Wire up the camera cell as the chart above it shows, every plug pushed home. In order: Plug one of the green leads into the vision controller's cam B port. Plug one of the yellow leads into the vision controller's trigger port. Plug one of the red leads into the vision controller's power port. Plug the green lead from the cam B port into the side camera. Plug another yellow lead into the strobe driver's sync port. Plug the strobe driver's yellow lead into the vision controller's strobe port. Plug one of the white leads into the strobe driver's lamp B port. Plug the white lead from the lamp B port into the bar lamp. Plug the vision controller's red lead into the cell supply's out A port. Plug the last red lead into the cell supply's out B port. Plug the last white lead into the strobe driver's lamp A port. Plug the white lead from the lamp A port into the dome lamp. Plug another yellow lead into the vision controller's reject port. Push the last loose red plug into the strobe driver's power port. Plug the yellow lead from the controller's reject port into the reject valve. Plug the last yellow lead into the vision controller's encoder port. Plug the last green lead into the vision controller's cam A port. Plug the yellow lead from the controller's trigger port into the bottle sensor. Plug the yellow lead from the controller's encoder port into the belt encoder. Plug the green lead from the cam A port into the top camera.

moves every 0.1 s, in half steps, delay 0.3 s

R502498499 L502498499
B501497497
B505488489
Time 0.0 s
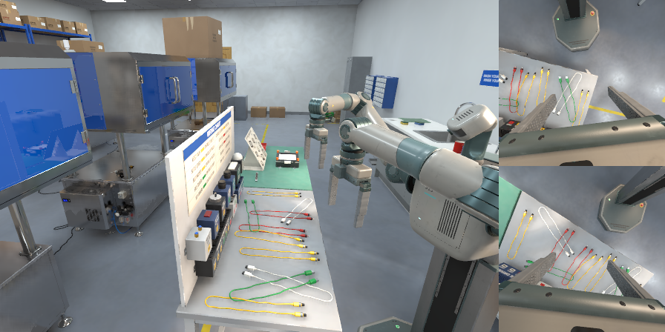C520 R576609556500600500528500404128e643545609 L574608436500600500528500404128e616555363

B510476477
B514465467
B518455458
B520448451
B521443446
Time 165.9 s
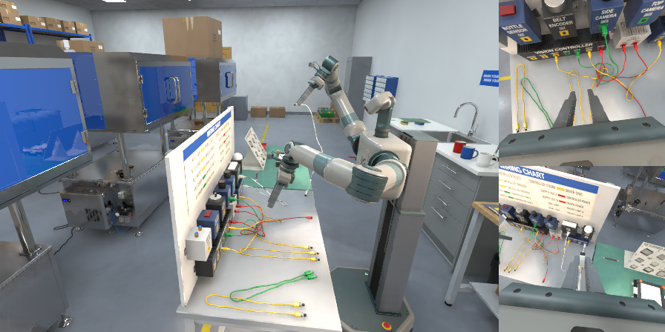C520 R568552644440580500499500600015e638534715 L522641513466594505512499599030e588581437

R499666533499510481500e477564537
R483668524500510485500e464562529
R465666513499508489500e453558519
R448660501499506496500e439554509
R434654491500504500500e427550499
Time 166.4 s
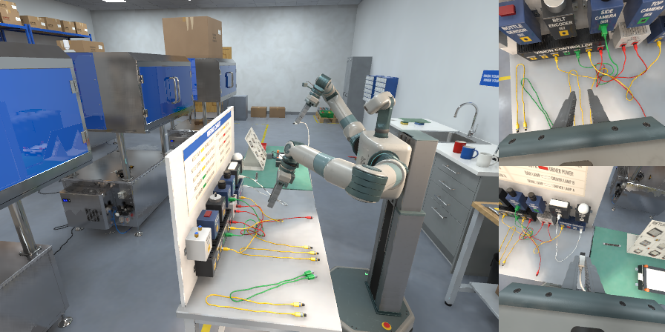C520 R569582652451587503507500600015e636546724 L522641513466594505512499599030e588581437

R420646483501502504500e414548487
R408640473502500509500e406548479 L502498499
R399634468500500513500e400552471
R396632465500500515500e398558466
R394630465500500515500e396564463
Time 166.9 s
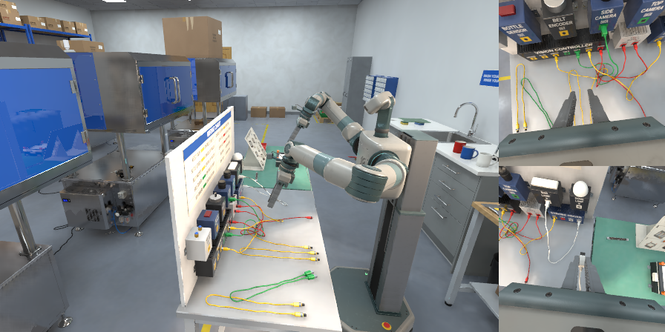C520 R558614653455589506512500599015e624556726 L522641513466594505512499599030e588581437

R396630465500498515500e398570457
R393630466502498515500e399576454
R393630466502498515500e404584451
R393630466502500515500e407592448
R393628466500500515500e414592444
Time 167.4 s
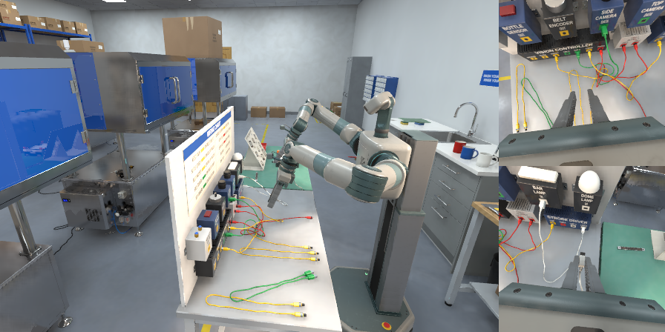C520 R537641646449586507512500599015e604567719 L522641513466594505512499599030e588581437

R392622470500500513500e423592444
R395612475500500513500e434586447
R398592485e447574453
R406570495e458562458
R420548502e470544468
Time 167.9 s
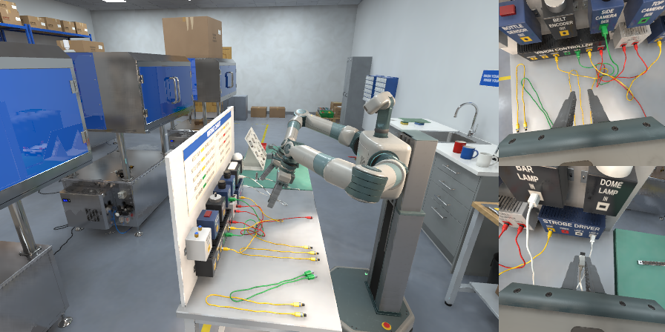C520 R516668640442581508512500599015e586584708 L522642513466594505512499599030e588581437

R438530505e478530475
R459514505e486516483
R478504504e493506490
hold
R499498502501500502500
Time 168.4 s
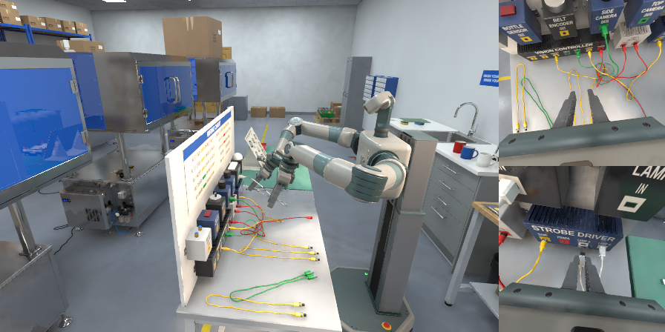C520 R498683638440579508512500599015e578595701 L522641513466594505512499599030e588581436

hold
hold
hold
hold
R495498503498500499500
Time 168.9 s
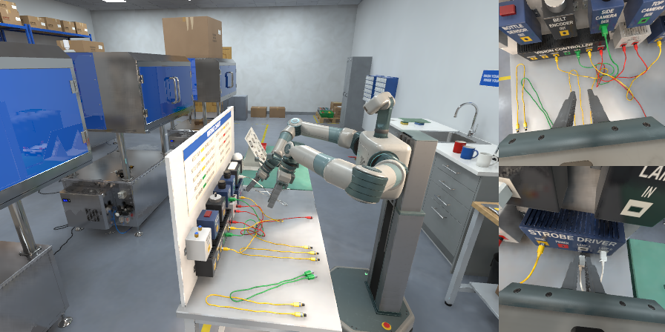C520 R495683638439579508512500599015e577596700 L522641513466594505512499599030e588581436

R491498503
R487498502
R487498502
R485498502
R482498503
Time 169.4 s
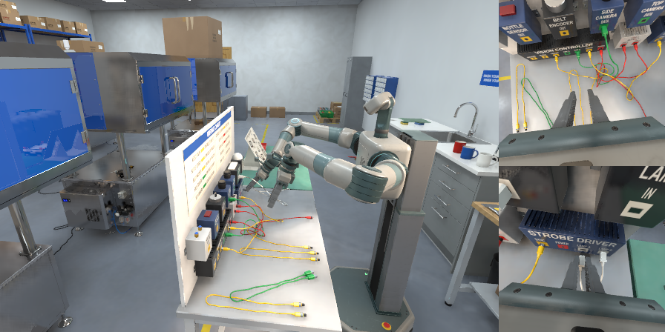C520 R495683638439579508512500599015e577596699 L522641513466594505512499599030e588581436

R482498503
R480498505
R478498504
R477498506
hold
